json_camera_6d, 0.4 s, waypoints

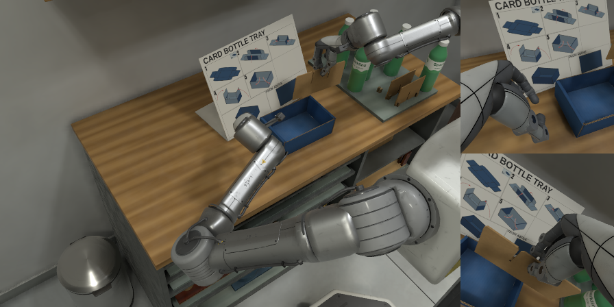R 289 -263 1385, -7 68 73, -54 -64 55, 0, tips 17 43 133, 26 57 135, 6 56 134, -11 46 60. L 91 -57 1350, 41 37 84, 54 64 -55, 9, tips 17 -32 122, 18 -69 124, 7 -47 80, -11 -43 71. Base. Camera 1115, 1 -66 -75
{"right": {"position": [0.289, -0.263, 1.385], "rotation": [-0.841, 0.352, -0.411, -0.537, -0.642, 0.548], "gripper": 0.000, "thumb": [0.017, 0.043, 0.133], "index": [0.026, 0.057, 0.135], "middle": [0.006, 0.056, 0.134], "ring": [-0.011, 0.046, 0.060]}, "left": {"position": [0.091, -0.057, 1.350], "rotation": [0.733, -0.677, -0.063, 0.543, 0.639, -0.545], "gripper": 0.009, "thumb": [0.017, -0.032, 0.122], "index": [0.018, -0.069, 0.124], "middle": [0.007, -0.047, 0.080], "ring": [-0.011, -0.043, 0.071]}, "base": [0.000, 0.000, 0.000]}

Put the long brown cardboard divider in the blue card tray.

{"right": {"position": [0.234, -0.203, 1.402], "rotation": [-0.840, 0.345, -0.419, -0.537, -0.639, 0.551], "gripper": 0.000, "thumb": [0.017, 0.060, 0.126], "index": [0.024, 0.047, 0.131], "middle": [0.006, 0.048, 0.130], "ring": [-0.011, 0.046, 0.060]}, "left": {"position": [0.091, -0.057, 1.350], "rotation": [0.733, -0.677, -0.063, 0.543, 0.638, -0.545], "gripper": 0.009, "thumb": [0.016, -0.032, 0.122], "index": [0.018, -0.069, 0.124], "middle": [0.006, -0.047, 0.079], "ring": [-0.011, -0.043, 0.071]}, "base": [0.000, 0.000, 0.000]}
